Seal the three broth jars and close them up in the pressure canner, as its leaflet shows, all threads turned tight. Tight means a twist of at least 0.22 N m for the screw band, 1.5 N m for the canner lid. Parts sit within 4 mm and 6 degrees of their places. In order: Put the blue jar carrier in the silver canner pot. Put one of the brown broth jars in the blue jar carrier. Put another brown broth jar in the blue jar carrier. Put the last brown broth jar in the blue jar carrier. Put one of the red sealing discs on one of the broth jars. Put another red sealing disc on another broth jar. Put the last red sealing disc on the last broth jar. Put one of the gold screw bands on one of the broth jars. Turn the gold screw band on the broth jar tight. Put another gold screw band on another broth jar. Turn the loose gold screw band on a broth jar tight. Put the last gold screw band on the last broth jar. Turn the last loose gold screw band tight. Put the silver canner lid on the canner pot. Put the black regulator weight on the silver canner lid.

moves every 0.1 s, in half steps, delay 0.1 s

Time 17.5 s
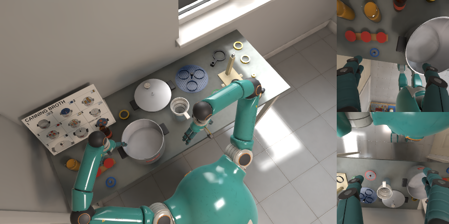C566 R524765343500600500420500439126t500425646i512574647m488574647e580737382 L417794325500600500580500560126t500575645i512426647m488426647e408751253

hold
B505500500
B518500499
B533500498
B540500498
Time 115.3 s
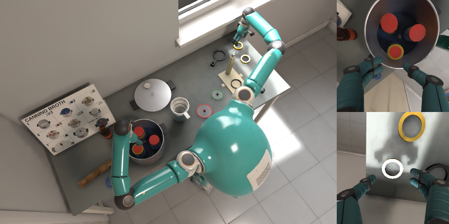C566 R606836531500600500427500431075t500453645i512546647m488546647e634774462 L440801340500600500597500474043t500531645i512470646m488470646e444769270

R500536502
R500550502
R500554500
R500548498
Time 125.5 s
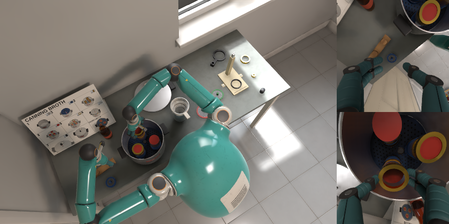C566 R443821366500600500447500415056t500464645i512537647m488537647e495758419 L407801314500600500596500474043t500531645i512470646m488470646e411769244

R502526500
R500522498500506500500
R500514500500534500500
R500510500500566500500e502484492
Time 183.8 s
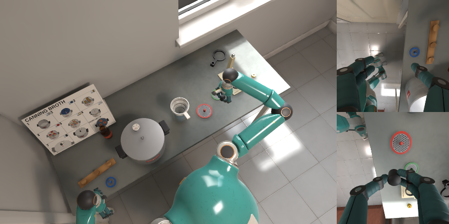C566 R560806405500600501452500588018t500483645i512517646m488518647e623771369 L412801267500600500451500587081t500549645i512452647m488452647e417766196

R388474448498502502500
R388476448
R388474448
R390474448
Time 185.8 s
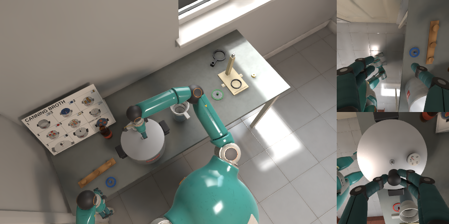C566 R454798355500600500454500589018t500483645i512517646m488518647e520756386 L412801267500600500451500587081t500549645i512452647m488452647e417766196

hold
hold
hold
hold
R492510490502500498500
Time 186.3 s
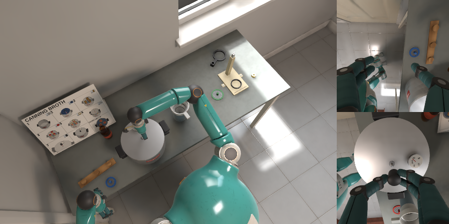C566 R454801355500600500454500589018t500483645i512517646m488518647e519758387 L412801267500600500451500587081t500549645i512452647m488452647e417766196

R484520482
R484526484504500498500
R492524490504502498500
R496520496
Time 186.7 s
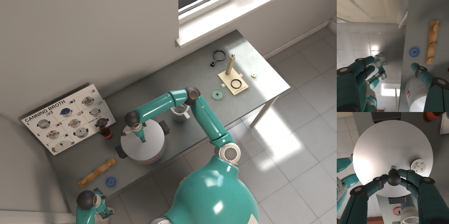C566 R451805352501600502454499589018t500483645i512517646m488518647e516759385 L412801267500600500451500587081t500549645i512452647m488452647e417766196

R498516500
R500516500
R502516500
R500514500
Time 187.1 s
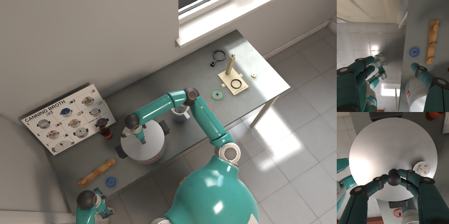C566 R451809352501600503455498589018t500483645i512517646m488518647e515760385 L412801267500600500451500587081t500549645i512452647m488452647e417766196

R500514500
Re502498500
hold
R500500500
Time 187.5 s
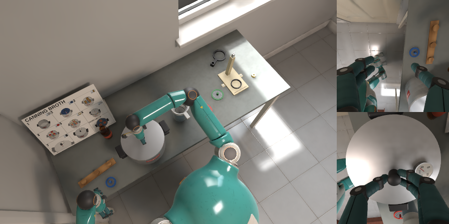C566 R451811352501600503455498589018t500483645i512517646m488518647e515761386 L412801267500600500451500587081t500549645i512452647m488452647e417766196

hold
Rt500509497i500493498m500491497
Rt500503499i500498499m500497499
R500498500t500499500i500501500m500501500
Rt500498500i500502500m500502500
R500494500t500497500i500503500m500503500
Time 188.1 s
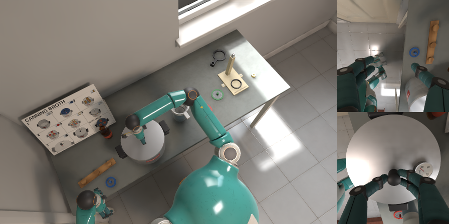C566 R451811352501600503455498589022t500481645i512519646m488520647e515761386 L412801267500600500451500587081t500549645i512452647m488452647e417766196

R500478500498498502500t500496500i500504500m500504500
R502460500494500504500t500488500i500512500m500511500
R506442504i500510500m500509500
R516434510i500508500
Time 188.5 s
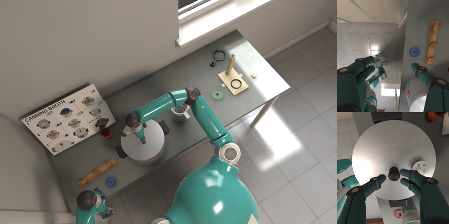C566 R451805352500600500455500589035t500473646i512526647m488526647e516760386 L412801267500600500451500587081t500549645i512452647m488452647e417766196

R542444522
R568462540e566482530
R590484552e588494542
R602502558e602506546
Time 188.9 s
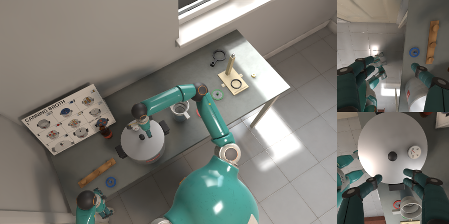C566 R462794358499600500455500589046t500468645i512531647m488531647e525755389 L412801267500600500451500587081t500549645i512452647m488452647e417766196

R606512558e608516542
R606512558e614518534
R606512560e616520524
R608512560e616524514
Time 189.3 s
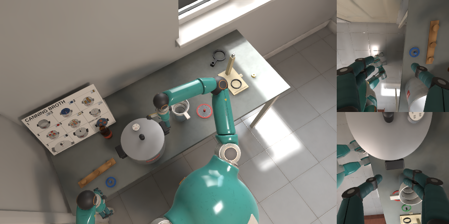C566 R488797372499600500455499589046t500468645i512531647m488531647e555759399 L412801267500600500451500587081t500549645i512452647m488452647e417765196

R606512558e618524504
R604512558e616522492
R598510554
R588510548
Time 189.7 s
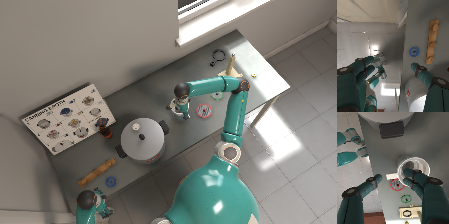C566 R508799383499600500455500589046t500468645i512531647m488531647e575763399 L412801267500600500451500587081t500549645i512452647m488452647e417765196

R566508538
R542506526
R520502512
hold
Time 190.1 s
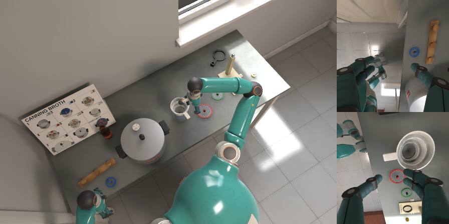C566 R521801391499600500455500589046t500468645i512531647m488531647e592767394 L412801267500600500451500587081t500549645i512452647m488452647e417766196

R500500500
hold
hold
hold
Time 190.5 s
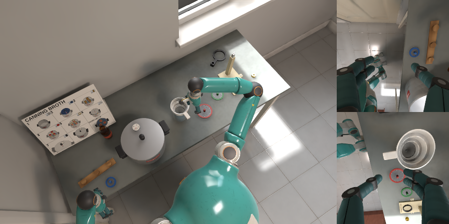C566 R521801391499600500455500589046t500468645i512531647m488531647e592767394 L412801267500600500451500587081t500549645i512452647m488452647e417766196

hold
hold
hold
hold
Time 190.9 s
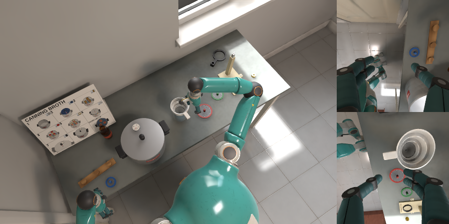C566 R521801391500600500455500589046t500468645i512531647m488531647e592767394 L412801267500600500451500587081t500549645i512452647m488452647e417766196

done
